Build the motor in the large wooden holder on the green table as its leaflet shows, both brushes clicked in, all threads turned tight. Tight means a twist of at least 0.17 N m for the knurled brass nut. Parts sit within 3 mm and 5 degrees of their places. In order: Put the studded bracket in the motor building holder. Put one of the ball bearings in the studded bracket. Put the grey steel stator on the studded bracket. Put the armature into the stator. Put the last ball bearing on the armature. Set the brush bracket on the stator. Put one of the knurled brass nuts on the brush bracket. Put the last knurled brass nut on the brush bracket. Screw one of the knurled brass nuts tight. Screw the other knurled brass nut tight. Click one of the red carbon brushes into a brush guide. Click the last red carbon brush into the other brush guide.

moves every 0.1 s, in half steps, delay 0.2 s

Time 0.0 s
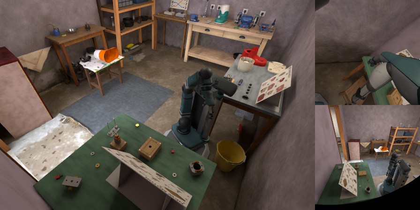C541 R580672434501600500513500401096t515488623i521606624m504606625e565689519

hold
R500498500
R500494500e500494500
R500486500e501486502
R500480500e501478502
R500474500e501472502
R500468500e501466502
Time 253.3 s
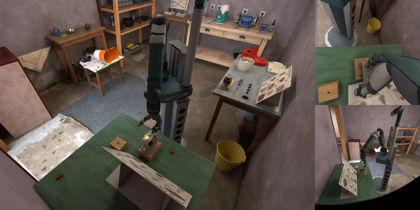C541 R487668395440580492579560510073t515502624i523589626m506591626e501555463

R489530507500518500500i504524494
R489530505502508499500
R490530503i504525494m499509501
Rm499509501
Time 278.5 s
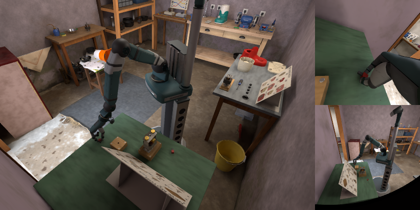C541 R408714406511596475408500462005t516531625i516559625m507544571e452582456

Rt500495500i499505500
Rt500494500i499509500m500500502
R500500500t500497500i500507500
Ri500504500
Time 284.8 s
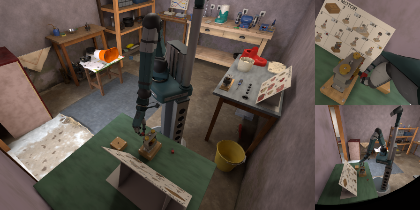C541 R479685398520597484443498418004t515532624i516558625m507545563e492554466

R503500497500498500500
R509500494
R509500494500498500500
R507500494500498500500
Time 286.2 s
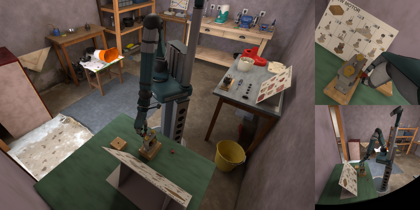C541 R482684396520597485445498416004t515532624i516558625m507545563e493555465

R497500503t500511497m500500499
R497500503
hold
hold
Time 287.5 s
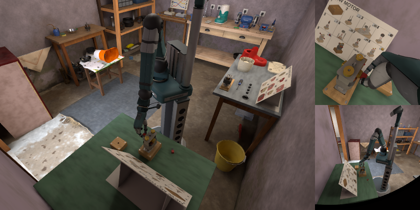C541 R481685396520597484445498417011t515527625i515562625m507545562e493555465

Rm499500503
Rm499501504
R500498500m500501503
R497494503m500500502
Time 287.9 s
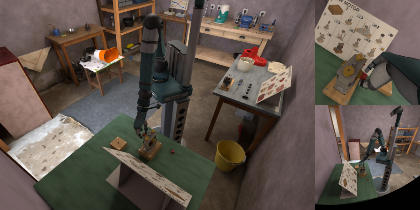C541 R481685396520597484445498417016t515525625i515568625m506544569e493555465

R492488508500502500500m500500502
R488474509500504500500m500500502
R488462509
R489460507500502500500m500500502
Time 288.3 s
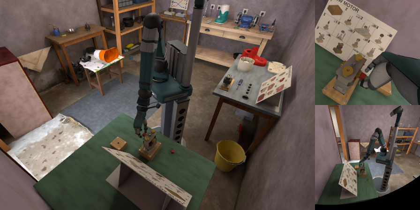C541 R480683397520597484444498417016t515525625i516568625m506544572e493553468

R493466506500502500500
R497480503m500499501
hold
hold
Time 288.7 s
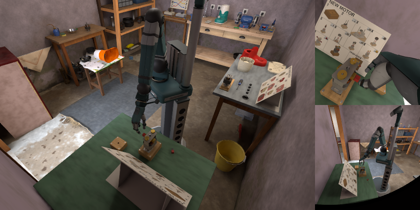C541 R479675398520597484442498418016t515525625i516568625m506544574e495550476

hold
R510486497502494501500t500499500i500501500
R525474493505486505500
R547474489510474508500
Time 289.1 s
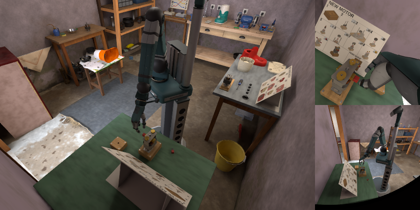C541 R479674398520597485444498417016t515525625i516568625m506543574e496550477

R568480484516462512500
R592490479523446517500
R607498481529432521500
R610510487530424525500
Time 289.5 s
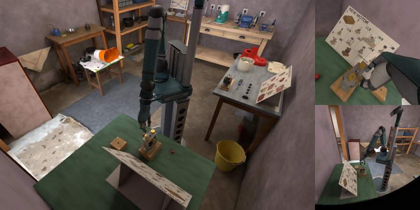C541 R489670396515599497462503407017t515524625i516569625m506543574e498548479

R607520490532420525500
R597530492532418527500
R586540495533418524500
R574552497533418524500
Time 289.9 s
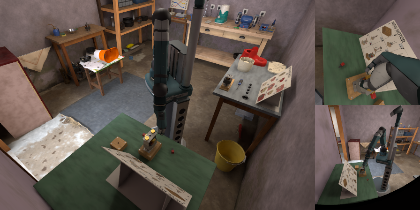C541 R509673394491597521514522403017t515524625i516569625m506543574e504550473

R565562497532418520500
R557572497529422517500
R551578497528428513500
R541582497523444508500
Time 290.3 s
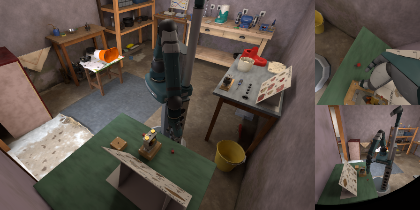C541 R522684394460587529558548434017t515524625i516569625m506543574e511559458

R531578498516460506500
R516564500509476502500
R506548500502488501500
R502526499500496500500
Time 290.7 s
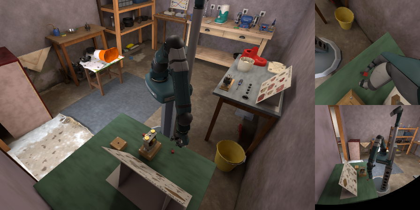C541 R529700393445580524573560468017t515524625i516569625m506543574e519572443

hold
R500500500
hold
hold
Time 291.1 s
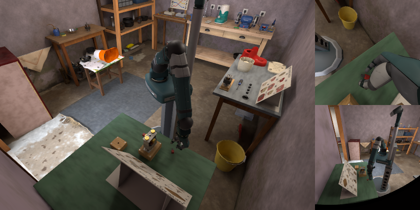C541 R529705393444580522574560471017t515524625i516569625m506543574e521577440

hold
R500494500
R500480500e501482502
R500464500e500464500
R500454500e500454500
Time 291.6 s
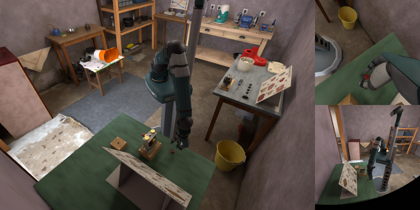C541 R529703393444580522574560471017t515524625i516569625m506543574e521575440

R501454502e500454500
R500460500e499458498
R500474500e501470498
R498490501
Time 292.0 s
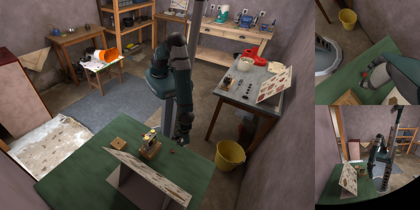C541 R529694393444580522574560471017t515524625i516569625m506543574e521568440

hold
hold
hold
hold
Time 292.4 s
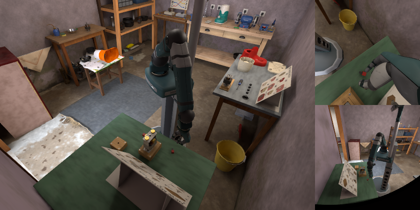C541 R529692393444580522574560471017t515524625i516569625m506543574e521564440

R500506500
R501514502
R502530501
R502542501
R500540500
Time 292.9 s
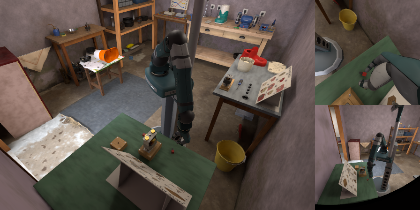C541 R529694393444580522574560470017t515524625i516569625m506543574e521565439

R501530502
R501516502
hold
hold
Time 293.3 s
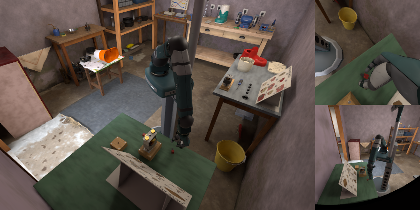C541 R530702393444580523574560471017t515524625i516569625m506543574e523571436

hold
R492516502
R486534504498502501500
R486540504
R489534505500502500500
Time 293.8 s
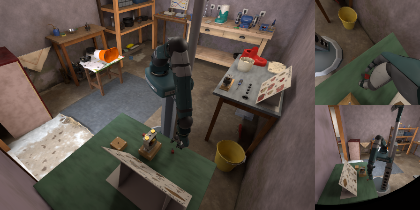C541 R529704393444580522574560470017t515524625i516569625m506543574e522571435

R488522503500498500500
R488508501500494500500
R486500502500482500500
R486500502500470500500
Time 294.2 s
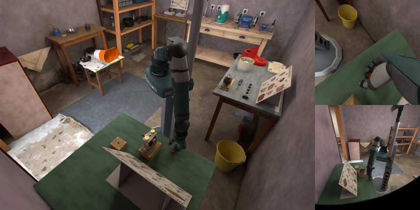C541 R526711394444580522574560470017t515524625i516569625m506543574e522576432

R484500500500456500500
R481500499500444500500
R478500496500434500500
R475498492500430500500
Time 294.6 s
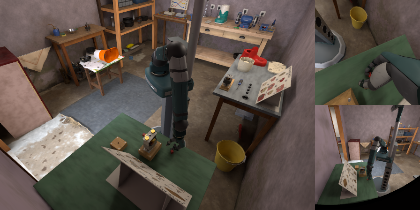C541 R523711393440580508579560490017t515524625i516569625m506543574e521575432

R477498490500432500500
R480500487500434500500
R484500488500442500500
R487500489500452500500
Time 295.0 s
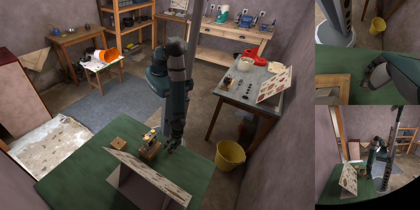C541 R518710390444580478575560529017t515524625i516569625m506543574e519574432

R492500492500466500500
R494500493500478500500
hold
hold
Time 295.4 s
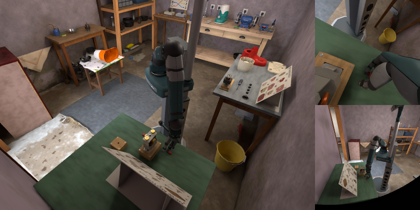C541 R516711387454580461561560551017t515524625i516569625m506543574e517574432

R501500502500500500500
hold
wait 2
R501488502
R502478506
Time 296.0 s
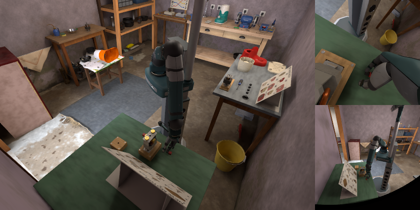C541 R516711387454580461561560552017t515524625i516569625m506543574e517574432

R501470504500498500500
R501468502502498499500
R501478498507498502500
R505490496515494502500
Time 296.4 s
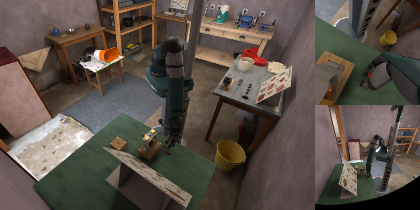C541 R516705388455580460560560553017t515524625i516569625m506543574e517570435

R511496493526490503500
R514496490535486505500
R517498485545482506500
R521500484555480506500
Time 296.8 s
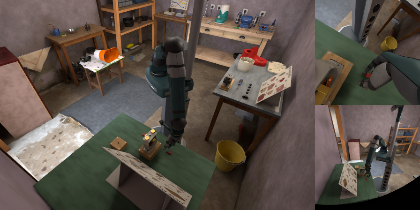C541 R518704387455584469556554563017t515524625i516569625m506543574e517572434

R522504484560478507500
R524506483557480505500
R522506488549484503500
R518506491540488502500
